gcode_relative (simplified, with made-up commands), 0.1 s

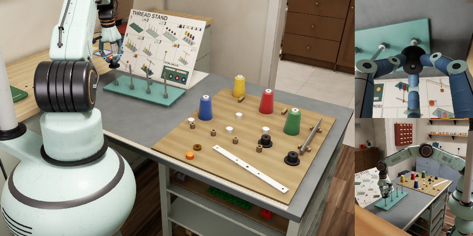R 531 396 135, 1 -2 -100, 56 83 -1, 24, tips 0 -21 146, 17 9 146, -17 9 146. Base. Camera -457 -629 707, 69 49 -53, 57 -82 -2

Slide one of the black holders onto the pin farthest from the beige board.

G91 G1 X-0.6 Y-0.7 Z-10.2 A0.0 B0.0 C0.0 S9.2
